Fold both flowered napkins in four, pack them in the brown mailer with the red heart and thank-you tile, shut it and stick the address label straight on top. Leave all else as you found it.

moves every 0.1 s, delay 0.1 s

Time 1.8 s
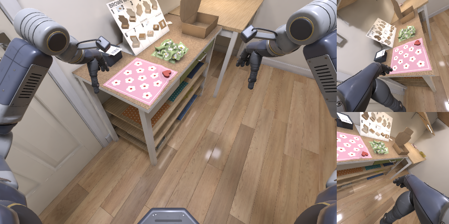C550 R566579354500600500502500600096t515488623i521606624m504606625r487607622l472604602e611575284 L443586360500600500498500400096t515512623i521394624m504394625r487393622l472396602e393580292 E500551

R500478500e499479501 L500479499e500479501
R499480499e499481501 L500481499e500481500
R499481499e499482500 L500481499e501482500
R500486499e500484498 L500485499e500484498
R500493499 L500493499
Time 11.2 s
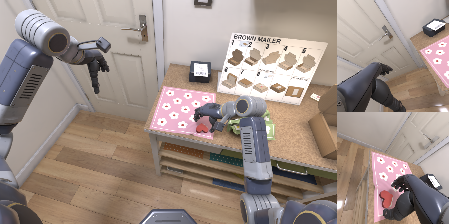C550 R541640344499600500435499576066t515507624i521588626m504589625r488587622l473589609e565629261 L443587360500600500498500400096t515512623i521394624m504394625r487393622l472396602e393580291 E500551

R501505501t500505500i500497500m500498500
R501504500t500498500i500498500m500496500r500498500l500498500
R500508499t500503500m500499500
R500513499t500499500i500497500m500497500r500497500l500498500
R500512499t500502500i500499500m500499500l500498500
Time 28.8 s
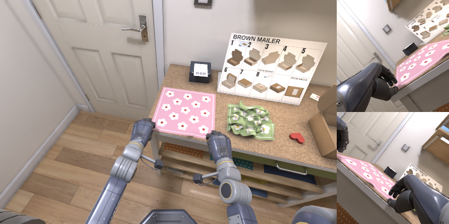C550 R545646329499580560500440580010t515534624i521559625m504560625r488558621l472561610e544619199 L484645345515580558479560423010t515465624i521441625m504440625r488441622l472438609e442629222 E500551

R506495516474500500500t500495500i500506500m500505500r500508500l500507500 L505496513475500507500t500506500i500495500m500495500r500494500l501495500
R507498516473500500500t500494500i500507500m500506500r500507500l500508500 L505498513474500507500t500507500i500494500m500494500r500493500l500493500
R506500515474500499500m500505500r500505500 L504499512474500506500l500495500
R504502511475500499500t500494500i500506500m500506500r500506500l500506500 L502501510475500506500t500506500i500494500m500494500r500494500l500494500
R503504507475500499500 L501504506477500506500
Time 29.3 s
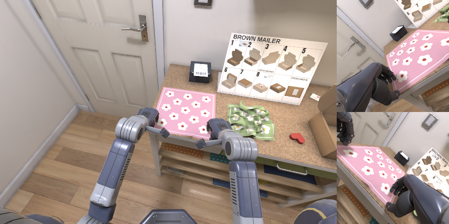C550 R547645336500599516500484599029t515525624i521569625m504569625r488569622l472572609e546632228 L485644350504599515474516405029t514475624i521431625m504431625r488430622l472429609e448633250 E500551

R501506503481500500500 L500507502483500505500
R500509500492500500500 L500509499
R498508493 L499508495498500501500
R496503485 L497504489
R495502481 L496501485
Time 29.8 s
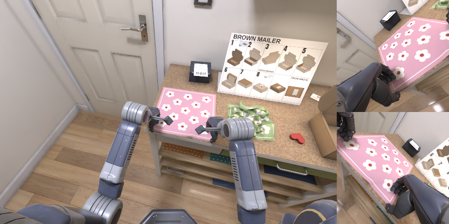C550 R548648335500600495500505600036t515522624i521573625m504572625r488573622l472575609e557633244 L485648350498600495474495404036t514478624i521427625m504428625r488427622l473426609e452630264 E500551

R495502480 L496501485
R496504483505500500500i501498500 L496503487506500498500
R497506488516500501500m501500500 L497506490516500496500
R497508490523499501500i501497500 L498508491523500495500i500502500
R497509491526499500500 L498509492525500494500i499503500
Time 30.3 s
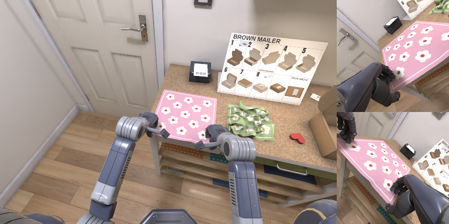C550 R545649328499599512500488599036t515522624i521573625m504573625r488573622l472575609e546631228 L484649344502599511474512404037t514478624i521426625m504428625r488427622l473426609e448633251 E500551

R498509494526500500500t501502500i500499500r500495500l500495500 L498509495526500493500t501499500i500501500r500504500l500504500
R499509496526500501500t501507499i499497499m500498500 L498508497526500493500t501493499i500503499m500502500
R500508497525500501500t500499500i499500500m499500500l500496500 L499507498524500494500t501500500i500501500m500499500r500504500
R502507497521501500500t500504500i500497500m500499500r500498500l500498500 L500506499520500495500t500496499i500503499m500501500r500502500l500502500
R503507497518502500500t500499501i500499501m500497501r500502500l500502500 L500505499518500496500t500501501i500502501m500502501r500499500l500499500
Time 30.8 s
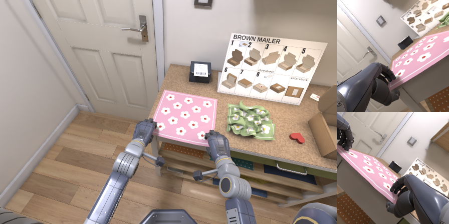C550 R545653328499583556499444583032t515524624i521571625m504573625r488568621l472570609e540621202 L484653345514583554478556420033t515475624i521429625m504427625r488431622l472429609e441630226 E500551

R504506498518501500500t500503500i500499500m500499500r500499500l500499500 L501505498518500496500t500498500i500501500m500500501r500501500l500501500
R503506499518501500500t500506499i500497499m500498499r500498500l500498500 L502506498518501495500t501492499i500504500m500502500e532495487
R502507499518501500500t500500501i500498500m500498500r500499500l500499500 L502506499518501495500t500499500i500502500r500503500l500502500e524497496
R501504499514500500500t500499500i500499500m500499500r500498500l500498500 L500503499513500497500t500496499i500504499m500503499r500503500l500503500
R500501498t500504499i499496499m500498500r500498500 L499500499t500497499i500504499r500503500l500503500
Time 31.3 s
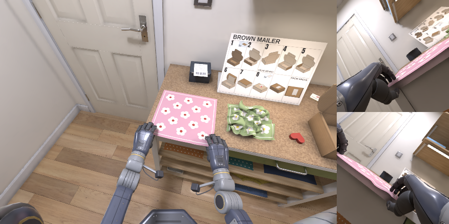C550 R545654329500560580500420560028t515528624i521570625m504571625r488567622l472569609e561620201 L484654345521560578484580443027t516471623i521430625m504429625r488433622l472431609e452628218 E500551

R500499498t500507498i500494499m500497499r500497500l501497500 L499499499501500499500t500496499i500505499m500502500
R500498497t500506499i500495499 L499498498
R500498497 L499497497t500498500m500501500r500501500l500501500
R499498497t500502500i500496500m500499500r500499500l500499500 L499497498t500498500i500503500m500501500r500501500
R499497497t500503499i500496499m500498500r500499500 L499497498t500497500i500503500m500502500r500501500l500502500
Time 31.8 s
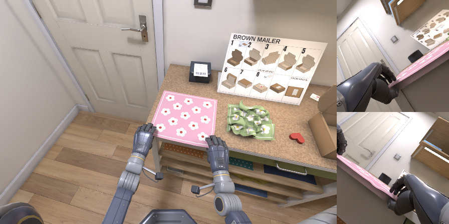C550 R545654328500557582500418557019t515533623i521567625m504568624r488564622l473566609e563620201 L484653344522558579485582445020t516468623i521434625m504431625r488435622l472433609e453627217 E500551

R499497498t500499502i500496501m500493501r500495500l500495500 L499497498t499501502i500503501m500505501r500505500l500505500
R499497498t500499502m500490501l500495500 L499497498m500511501r500505500l500505500
R499497498i500498501m500494501r500495500l500494500 L500497498t499500501i500503500m500507500r500506500l500505500
R499497498t500504501i500494500m500494500r500495500l500494500 L500497498t500497500i500505500m500506499r500506500l500505500
R499498498t500505500i500494500m500493499r500495500l500494500 L499498498t500496500i500505500m500506499r500506500l500505500
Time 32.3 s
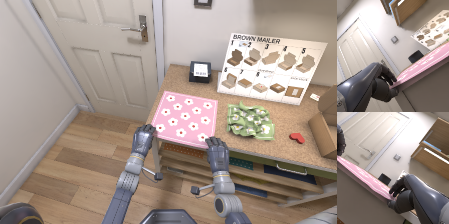C550 R545652327500557582500418557013t515533625i521562626m504561626r488559622l472560610e563619200 L484652344522557579485582445012t515467624i521439625m504441626r488442622l472440609e453627216 E500551

R499498498t500506500i500494500m500493499r500495500l500494500 L499498498t500496500i500505500r500506500l501505500
Rt500506500i500493500m500492499r500495500l500494500 Lt500496500i500505500m500505500r500506500l501505500
Rt500506500i500493500m500492499r500495500l500494500 Lt500496500i500505500m500505500r500506500l500505500
Rt500507500i500492499m500497499r500495500 Lt500496500i500505500m500506500r500505500l500505500
Rt500507499i500492498m500498498r500495500 Lt500495500i500506499m500507499l500504500
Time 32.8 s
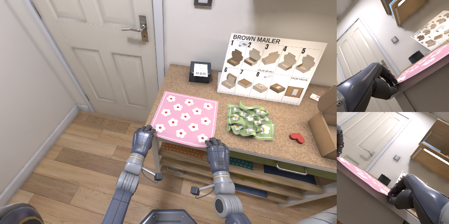C550 R544651327500557582500418557000t515540625i521554627m504556627r488552622l472551610e563619199 L484651343522557579485582445002t515462624i521445626m504445626r487450622l472447609e453627215 E500551

Rt500507497i499493498m501493497r500498499 Lt500495500i500506499m500503499
Rt501512496i499490496m501491497r500497499 Lt500494499i500506498
Lt500493499l500501500
Ri499491497 Lt500494498i499504498m500504498
Lt501488495i499508497m500506497
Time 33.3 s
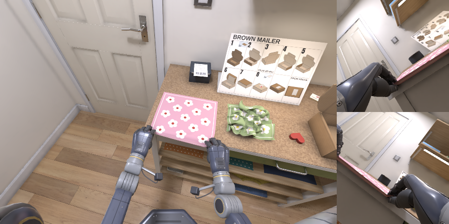C550 R544651327500557582500418557000t514541625i522552626m504554627r487549622l472549610e563619199 L484651343522557579485582445000t515460625i522448626m504446627r488453622l472451609e453627216 E500551

Rr501498499 Lt502483493i498512496m500508496
Lt502481492i498513495
Lm501508496
hold
hold
hold
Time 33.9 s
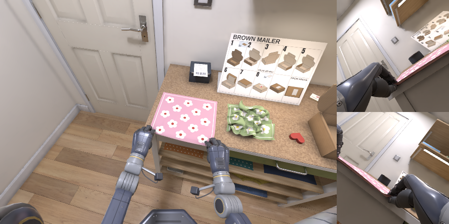C550 R544651327500557582500418557000t514540626i522551626m504553627r487549622l472549610e563619199 L484651343522557579485582445000t513457624i520448626m503447626r488453622l472451609e453627216 E500551

hold
hold
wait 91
R500493499498500500500 L499491499498499501500
R500480499496500500500 L499479499496499501500
R502466507494500500500t502513496 L502467507495500501500
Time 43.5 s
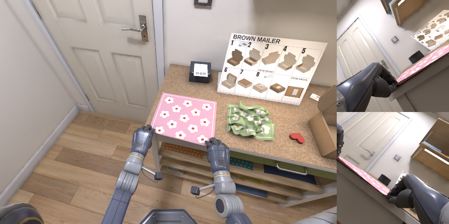C550 R544650327500558581500419558000t514540626i522551626m504552626r488548621l472549610e562618198 L483650343521558578485581444000t513457624i520448626m504448626r488453622l472451609e453627215 E500551

R503458516493500500500t502515496i498491497m500494498 L503459515494500502500
R502454520493499500500t502516495i498490496 L502454516493499502500
R501453521493498500500t502517494 L501452513492498502500
R501452523492497500500t502519494i498488496m501493497e464520540 L500452509492497502500
R501454526492496499500t503520493i498488495 L499455506493496502500
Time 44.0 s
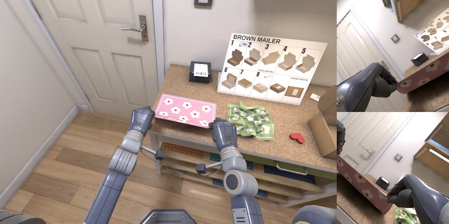C550 R545628334499568573499427568000t514541626i522552626m504551627r488547621l472549610e544621203 L485627349518568571483573434000t513457624i520448626m504448626r488453622l472451609e443630225 E500551

R501464524494496499500t503521493i498487495m501492496r500499500 L498465503494495501500
R500474521496497500500t503523492 L498474500495495501500
R498478519496497500500t503524492i497488495m500491496 L497478499496495501500
R497478519496496500500r500499499 L497478499497495501500
R495479522497495500500 L496480498497494500500
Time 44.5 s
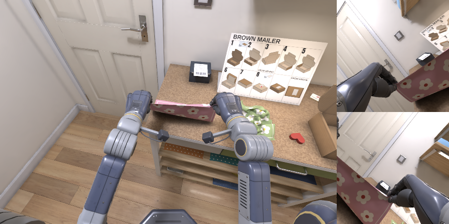C550 R545609348494576564493435576000t513541626i521551626m503551627r488546621l472549610e548632231 L483608351510576564488565425000t513457624i520447626m504448626r488453622l472451609e445633241 E500551

R494480524497494499500 L497481497497494500500
R494480524497494499500i500486494 L497481497497494500500
R493481524498495500500 L497481496497493501500
R491482525498495500500 L498482495497493500500
R489483525498494499500i497488495 L499483494497492500500
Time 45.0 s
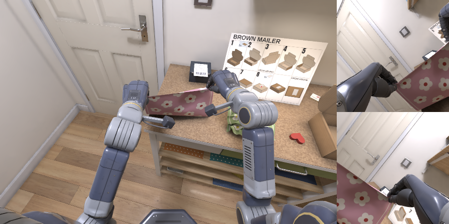C550 R542598362488580559485440578000t513542626i523549625m503551627r488545620l472549610e561631257 L481598349501580560497560420000t513457624i520447626m504448626r488453622l472451609e448632254 E500551

R489483525498493499500 L499484494497492500500
R488484525498493499500 L500485495497493500500
R486486524498494499500 L501486495498492500500
R484488523498494500500t505523492 L502488494498492500500
R483488522499493500500 L502489493498492500500
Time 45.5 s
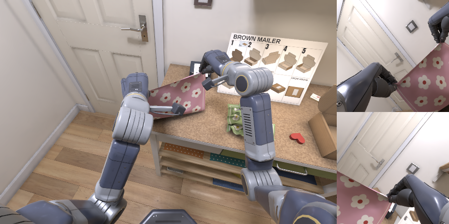C550 R535590376483583553474444579000t512542626i522549625m503552627r488545620l472549610e568621278 L481590346493582556510557418000t513456624i520447626m504448626r488453622l472451609e455629267 E500551

R483488522499493499500 L503489494498492500500
R482490521499494500500 L504490495498492500500
R480492520500494500500 L505492495499492500500
R480493519500493500500 L505494495499492500500
R478493519500493499500 L506494495499491500500
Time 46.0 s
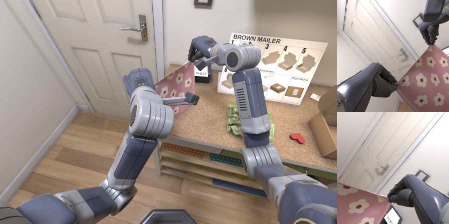C550 R525585388477584548464446576000t512542626i522549625m503552628r488545620l472549610e568611292 L483585343485584552523554419000t514456624i520447626m504448626r488453622l472451609e462624276 E500551

R471494522500492499500 L509494496499489500500
R464496525500490500500 L512496498500488500500e522490505
R465498522500490500500 L512498500500488500500e524492499
R470499516501491500500 L511499500500490500500e521493497
R482499508 L506499499500494500500e512496498
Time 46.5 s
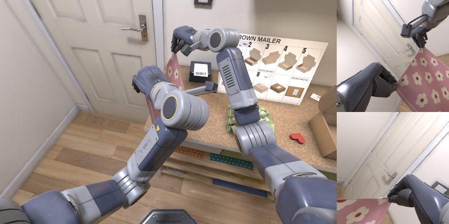C551 R508583401470585543451448569000t512542626i521549625m503552628r488545620l472549610e563599303 L488583342475585547539553425000t514456624i520447626m504448626r488453622l472451609e473619279 E500551

L502499499
hold
R500499499
hold
hold
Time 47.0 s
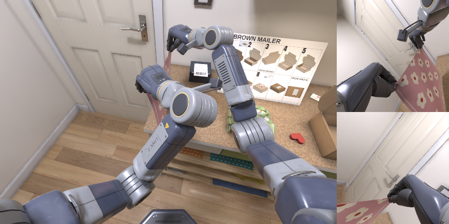C550 R505583402468585543449447568000t512542626i521549625m503552628r488545620l472549610e561597305 L490583343473585546542553426000t514456624i520446626m504448626r488453622l472451609e476618278 E500551

hold
hold
hold
hold
hold
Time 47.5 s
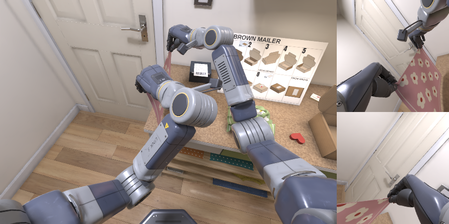C550 R505583402468585543449447568000t512542626i521549625m503552628r488545620l472549610e561597305 L490583343473585546542553426000t514456624i520446626m504448626r488453622l472451609e476618278 E500551

hold
hold
hold
hold
R506506497500499500500 L506506496500501500500e502504492
R514512494500498500500 L514513494500503500500e503507484
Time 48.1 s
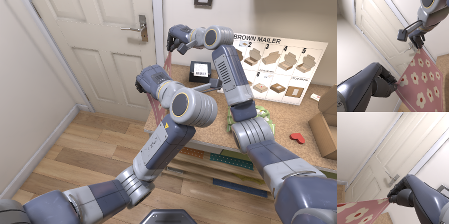C550 R505583402468585543449447568000t512542626i521549625m503552628r488545620l472549610e561597305 L490583343473585546542553426000t514456624i520446626m504448626r488453622l472451609e476618278 E500551

R522512493500498500500 L521513492500505500500e503506485
R527509492500498500500 L526509491500506500500
R531508492501497501500 L530507491501507500500
R533507492501497501500 L532507490502507500500
R533508491501497501500 L532508490502507501500
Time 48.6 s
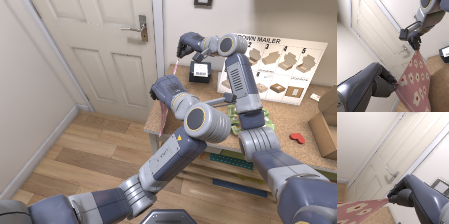C550 R516589399467585542447447566000t512542626i521549625m503552628r488545620l472549610e567603300 L500588339477585548536553423000t514456624i520446626m504448626r488453622l472451609e478620272 E500551

R533510491502497502500e516509488 L531510490502508501500
R534515491502497502500 L531516490502508500500
R533521491501497501500 L531521490502507500500
R532527492 L531527490500504500500
R530532492499499499500 L529532491498502499500
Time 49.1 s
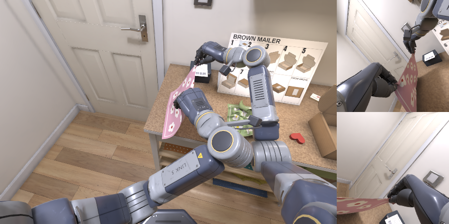C550 R536597394462582542445443561000t512542626i521548625m503552628r488545620l472549610e574608292 L520597334483582555523557421000t514456624i520447626m504448626r488453622l472451609e478622268 E500551

R528536493497500497500 L527535492496501498500
R526538494496500495500 L525537493494500498500
R523537494494500494500 L522536494492500497500
R520535495493500494500 L520534495491500497500
R515531496493500493500 L516530496490500497500
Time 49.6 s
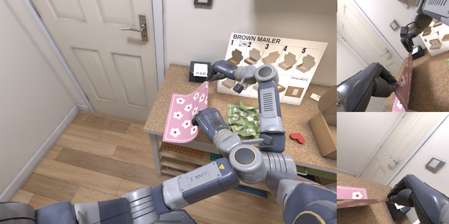C550 R551616390466587537441450564000t512542626i521548625m503552628r488545620l472549610e576613286 L535616330486587548523550416000t514456624i520446626m504448626r488453622l472451609e481621265 E500551

R511524497493500492500 L511524497490500496500
R506512498 L505512498494500497500
R501503499498500498500
hold
L499499499
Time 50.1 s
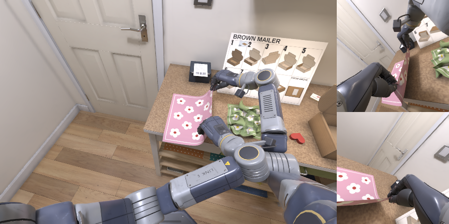C550 R557628388474593527437462568000t511542625i521549625m503552628r488545620l472549610e578612286 L541627328489593536525538411000t514456624i520446626m504448626r488453622l472451609e483620264 E500551

hold
hold
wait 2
R485497503496499496500 L487497502492498498500
R471496506492498491500 L474497506485495495500
R460500509491498489500 L464500509483494493500
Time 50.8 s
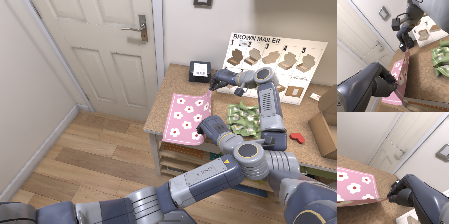C550 R554627389476594525436466569000t511542625i521549625m503552628r488545620l472549610e577611288 L538627329490594532527533410000t514456624i520446626m504448626r488453622l472451609e483620265 E500551

R455506510490499490500 L459506510483493494500
R453512510491499491500 L457513510484493494500
R454517510492498491500 L457518510486494493500
R457522508493498492500 L460522509487494494500
R461523507494498493500 L464524508488493494500
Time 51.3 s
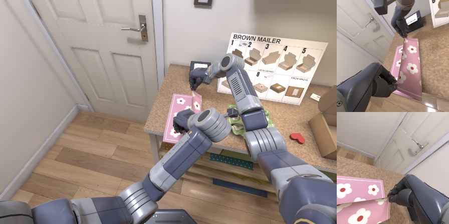C550 R534631394492599508430489571000t511542625i521549625m503552628r488545620l472549610e568600301 L520631333499600503539503408000t514456623i520446627m504448626r488453622l472451609e477622267 E500551

R469523506496498495500 L472523506490493495500
R477519504498499496500t505522492 L480520504492494496500t503485494i500514495
R487511502t505515495i499493497m502494496r500503501l500502500 L488512502t502490496i500510496m501504497r500497500l500497500
R494502502501500501500t504507498i499497499m502496497r500504501l500503500 L495504501501499500500t501499499i500504498m500500499r500494500l500496500
R497498501503499504500t504493499i500512501m501507497r500511501l498512501 L498500501504500502500t500510501i500492500m500492500r500488500l500488500
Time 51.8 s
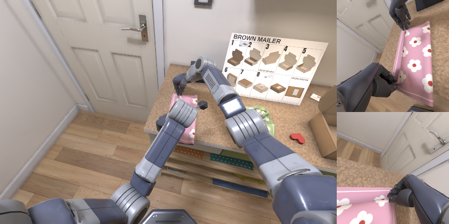C551 R518644398502600498428503569000t511543625i522549625m503552628r488545620l472549610e555592308 L506643337509598484549482415000t515455623i521446627m504448626r488453622l472451609e472625266 E500551

R498498500505499505500t503499499i499503500m500499498r500504501l500504500 L498499501506500504500t500507501i500499498m500497499r500493500l500494500
R497500500507500507500t504491499i499512500m500507498r500510500l500510500 L497499501508500505500t500515501i500492498m500489500r500492499l500489500
R495501500509500509500t501496500i500503500m500502500r500504500l501502499 L496500501511500506500t500506500i500498499m500497500r500496500l500495500
R492502500510500511500t500489500i500510500m500511500r500508499l501509499e507518488 L492502501513500508500t500509500i500491500m500491500r500490500l499490500
R489502501510500512500t500496500i500502500m500503500r500504500l501503499e503516488 L489503502513500508500t500503500i500496501m500497500r500494500l500495500
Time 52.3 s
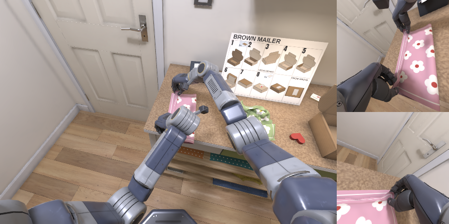C550 R515644400491599509428488568007t515536624i521559626m504558625r488557621l472560610e557598304 L503644339502600497550496413015t515468624i521439625m504438625r488441621l472438609e469627264 E500551

R487502501509500511500t500491500i500508500m500509500r500510500l500509500 L487503503512500507500t500506500i500494500m500494500r500493500l501493500
R487500501508500509500i500506500l500507500 L486500502510500506500m500496500r500496500l501496500
R489489501506500506500 L488488501508500504500t500503500
R491476500504500504500 L491476500505500503500
R493464497t500499500 L493465498
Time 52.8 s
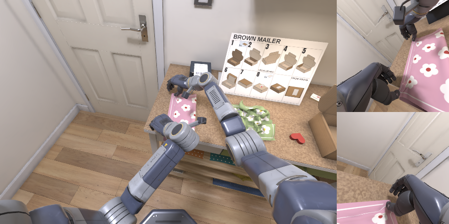C550 R509643402474594524432465564026t515526624i521568626m504568625r488568621l472570609e557605299 L496643341490598518549520415027t515474624i521432625m504432625r488432622l473430609e463630258 E500551

R496460493500501500500 L491460497501501500500
R511470483499506499500 L482471500500506500500
R526486472498511499500 L472485504500510500500
R533493467497513499500 L467492505500512500500
R534493466497513499500 L466493505501513500500
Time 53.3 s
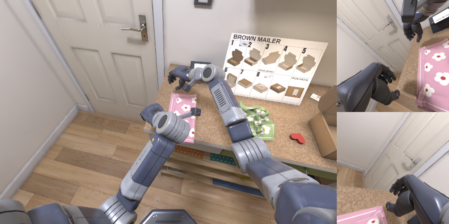C550 R510628397475593527436464568027t515526624i521568626m504568625r488568621l472571609e562611293 L490628342490597520543522413028t515475624i521432625m504431625r488431622l473429609e462630260 E500551

R534493466497513499500 L467493506501513500500
R534494466497513499500 L467492506501512501500
R535494467497513498500 L467492506501512501500
R535494467497512498500 L467493506500513500500
R534493467497512498500 L467493506500513500500
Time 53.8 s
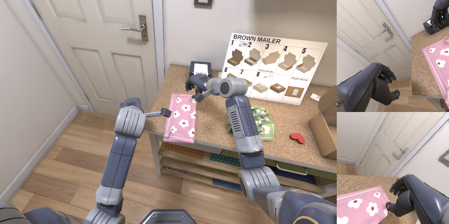C550 R531624377484595528457468584028t515526624i521568626m504568625r488568621l472571609e566623276 L470623347495597523519524405028t515475624i521432625m504431625r488431622l473429609e454632256 E500551

R534494467497513499500 L467493506501513500500
R535494467497513499500 L467492506501513500500
R535494467496513498500 L467492506500513500500
R534494467496513498500 L467493506500513500500
R532494469497512498500 L469493505501512500500
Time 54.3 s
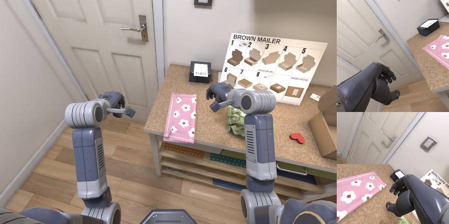C550 R550620358493596526478473594028t515526624i521568626m504568625r488568621l472571609e565628263 L452619351501597524495524403028t515475624i521432625m504431625r488431622l473429609e452631260 E500551

R520496481498507499500 L481495503501507500500
R507499493
hold
hold
hold
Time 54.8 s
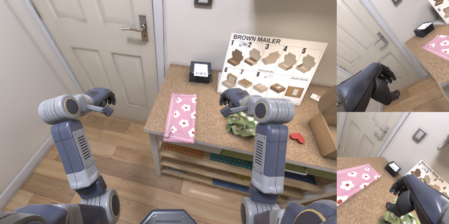C550 R559618350497597524489476596028t515526624i521568626m504568625r488568621l472571609e564630259 L444618353504597524484525404028t515475624i521432625m504431625r488431622l473429609e451630266 E500551

hold
B499497500
B497489501
B495477501
B492465502
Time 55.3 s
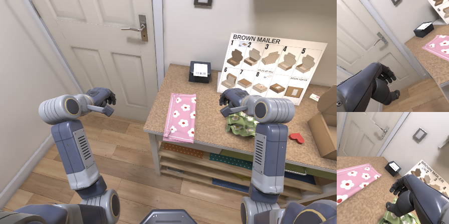C550 R559618350497597524489476596028t515526624i521568626m504568625r488568621l472571609e566630258 L444618353504597524484525404028t515475624i521432625m504431625r488431622l473429609e453630265 E500551

B489455502
B488447503
L501499498 B487442503
B486440504
B486440503
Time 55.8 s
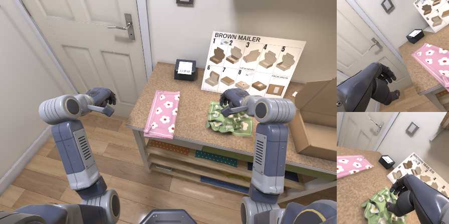C550 R559618350497597524489476596028t515526624i521568626m504568625r488568621l472571609e564630259 L444617353504597524484525404028t515475624i521432625m504431625r488431622l473429609e451630266 E500551

B487442503
B488447503
B489455503
B491464502
B494475501
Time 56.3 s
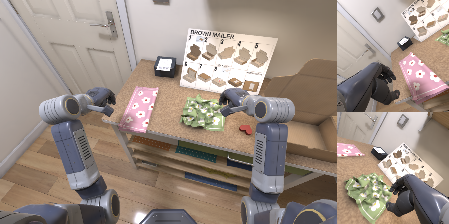C550 R558618350497597524489476596028t515526624i521568626m504568625r488568621l472571609e565630259 L443617353504597524484525404028t515475624i521432625m504431625r488431622l473429609e452630265 E500551

B497487501
hold
hold
hold
hold
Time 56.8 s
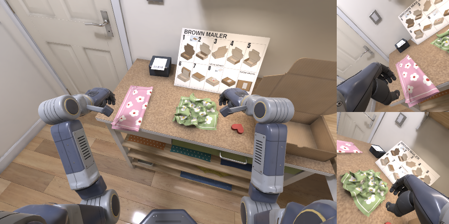C550 R558618350497597524489476596028t515526624i521568626m504568625r488568621l472571609e564630259 L443618353504597524484525404028t515475624i521432625m504431625r488431622l473429609e451630266 E500551

hold
hold
hold
hold
R497506499497501500500t500496500i500503500m500504500r500504500l500504500 L518504504497501500500t500504500i500496500m500496500r500496500l500496500
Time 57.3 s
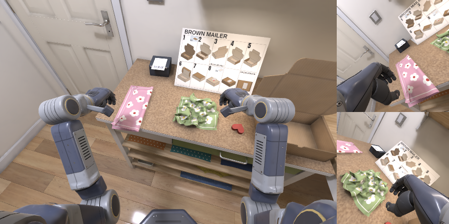C550 R558618350497597524489476596028t515526624i521568626m504568625r488568621l472571609e564630259 L444618353504597524484525404028t515475624i521432625m504431625r488431622l473429609e451630266 E500551

R496513499495503500500i500504500 L538508510495502501500
R496516499494503499500r500504500 L546509512494503502500
R496515499494503499500 L546509511494503502500
R496515500494503499500t500499500 L545510510494502501500
R496515500493503499500 L543511510494502501500
